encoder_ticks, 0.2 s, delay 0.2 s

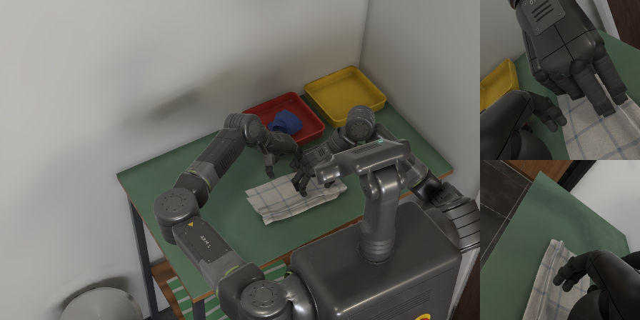R joints 38 30 -22 111 71 -96 -36, 427 -134 57, 3 0 -100, 15 99 1, 51, tips 15 14 124, 24 80 125, 6 80 125, -10 40 66, -22 39 59. L joints 85 11 -85 69 103 -59 -39, 515 -87 58, -3 -1 -100, 0 100 -1, 50, tips 15 -14 124, 24 -79 126, 7 -79 125, -10 -40 66, -21 -39 60. Torso joints 241. Base. Camera -581 574 1588, 58 -29 -76, -45 -89 -1
2481,2387,1795,3313,2858,957,1642,51,15,14,124,24,80,125,6,80,125,-10,40,66,-22,39,59,3010,2170,1084,2833,3217,1373,1608,50,15,-14,124,24,-79,126,7,-79,125,-10,-40,66,-21,-39,60,241,0,0,2048

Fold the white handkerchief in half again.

2458,2359,1744,3289,2826,995,1572,51,15,14,124,24,80,125,6,80,125,-10,40,66,-21,39,59,2975,2121,1061,2785,3224,1392,1562,50,15,-14,124,23,-79,126,7,-79,125,-10,-40,66,-21,-39,60,242,0,0,2048
